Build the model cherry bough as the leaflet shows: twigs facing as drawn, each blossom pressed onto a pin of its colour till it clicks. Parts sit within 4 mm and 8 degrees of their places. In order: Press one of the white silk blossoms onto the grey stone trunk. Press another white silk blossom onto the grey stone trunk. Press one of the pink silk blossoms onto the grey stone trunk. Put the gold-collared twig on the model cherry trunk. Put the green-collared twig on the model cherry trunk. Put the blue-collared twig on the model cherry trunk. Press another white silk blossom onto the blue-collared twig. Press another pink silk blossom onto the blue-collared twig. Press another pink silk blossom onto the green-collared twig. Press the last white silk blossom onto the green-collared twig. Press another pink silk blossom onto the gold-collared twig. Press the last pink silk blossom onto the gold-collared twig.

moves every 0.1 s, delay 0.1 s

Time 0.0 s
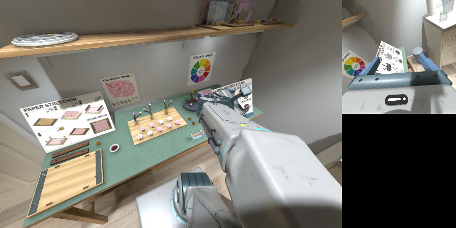C543 R579573347580529552540537416110e525526234

hold
R500498500
R500492500e500492500
R500485500e500484500
R500477500e500478500
R500473500e500478498
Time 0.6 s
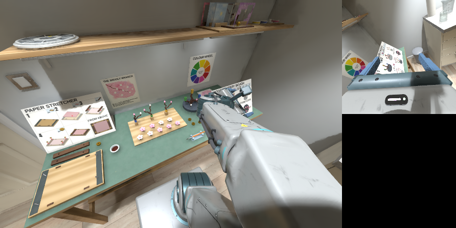C543 R579573347580529552540537416110e525525234

R500472500e500478498
R500476500e500478500
R500477500e500478500
R500478500e500477500
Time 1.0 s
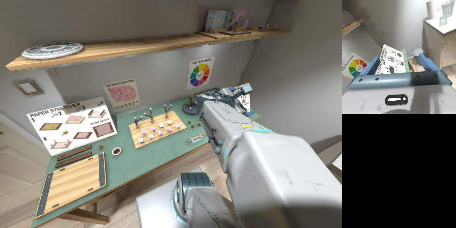C543 R579571347580529552540537416110e525526233

R500477500e500477500
R500479500e500477501
R500478500e500477500
R500479500e500477501
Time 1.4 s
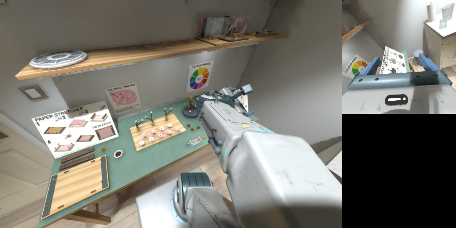C543 R579572347580529552540537416110e525526233

R500482500e500477502
R500489501e500482503
hold
R500500500
